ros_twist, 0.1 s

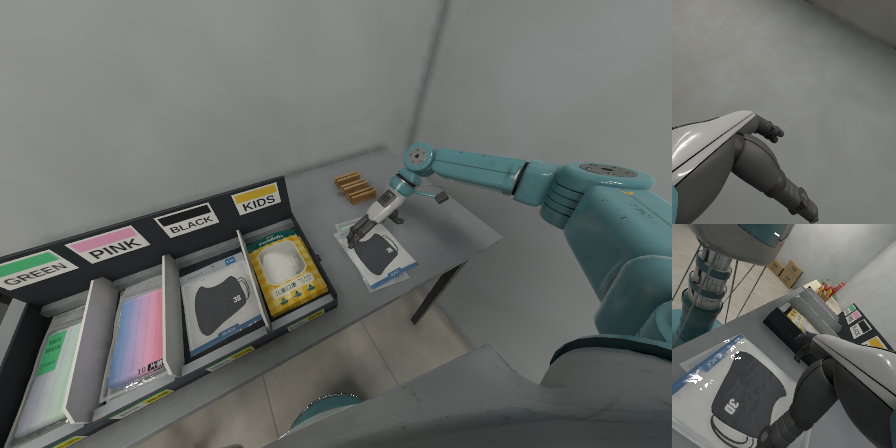R 462 -267 74, 0 2 -100, -16 99 2, 96, tips 16 -36 106, 26 138 101, 4 127 115. L 207 298 752, 83 -50 24, -45 -86 -24, 96, tips 15 12 123, 21 -106 124, 4 -106 125. Base. Head -20 48. Camera 131 -27 554, 63 -23 -74, -34 -94 0

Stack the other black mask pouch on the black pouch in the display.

right_twist: {linear: {x: 0.000, y: 0.000, z: 0.000}, angular: {x: 0.00, y: 0.00, z: 0.00}}
right_gripper: {position: 0.096}
right_thumb: {thumb_x: 0.000, thumb_y: 0.000, thumb_z: 0.000}
right_index: {index_x: 0.000, index_y: 0.013, index_z: -0.020}
right_middle: {middle_x: 0.000, middle_y: 0.014, middle_z: 0.000}
left_twist: {linear: {x: 0.000, y: 0.000, z: 0.000}, angular: {x: 0.00, y: 0.00, z: 0.00}}
left_gripper: {position: 0.096}
left_thumb: {thumb_x: 0.000, thumb_y: 0.000, thumb_z: 0.000}
left_index: {index_x: 0.000, index_y: 0.000, index_z: 0.000}
left_middle: {middle_x: 0.000, middle_y: 0.000, middle_z: 0.000}
cmd_vel: {linear: {x: 0.000, y: 0.000}, angular: {z: 0.00}}
head: {pan: 0.00, tilt: 0.00}
